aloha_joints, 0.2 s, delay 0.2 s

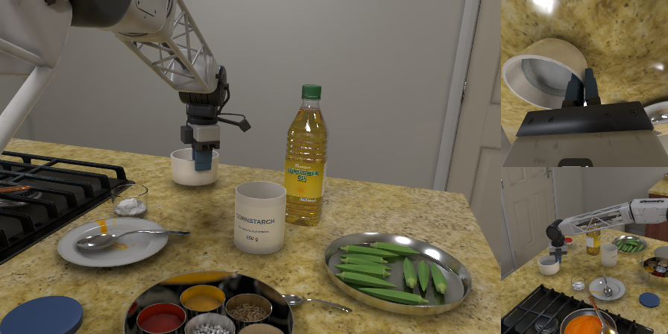R joints -9 43 7 61 1 66 58, 1133 188 64, 3 3 -100, -76 -65 -5, 7. Camera 215 -189 376, 92 26 -30, 28 -96 4
[-0.164, 0.755, 0.123, 1.070, 0.026, 1.154, 1.015, 0.08]

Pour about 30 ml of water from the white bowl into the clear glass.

[-0.153, 0.667, 0.134, 1.142, 0.021, 1.138, 0.982, 0.00]
